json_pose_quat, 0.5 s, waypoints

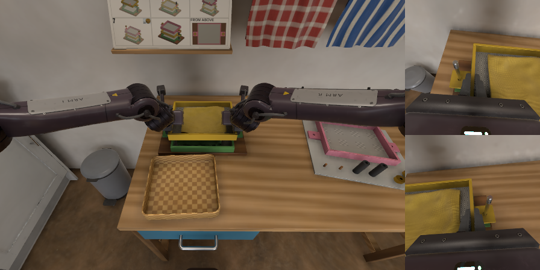R 664 -123 120, 74 -1 -67, -1 -100 0, 8. L 666 121 119, 74 0 -68, -1 -100 0, 8. Base. Head 0 47. Camera 137 0 593, 68 0 -73, 0 -100 0
{"right": {"position": [0.664, -0.123, 0.120], "rotation": [0.003, 0.915, -0.004, 0.404], "gripper": 0.008}, "left": {"position": [0.666, 0.121, 0.119], "rotation": [0.001, 0.916, -0.003, 0.402], "gripper": 0.008}, "base": [0.000, 0.000, 0.000], "head": [-0.001, 0.820]}

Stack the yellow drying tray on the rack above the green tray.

{"right": {"position": [0.663, -0.124, 0.116], "rotation": [0.004, 0.915, -0.005, 0.404], "gripper": 0.000}, "left": {"position": [0.665, 0.121, 0.116], "rotation": [0.001, 0.915, -0.001, 0.402], "gripper": 0.000}}
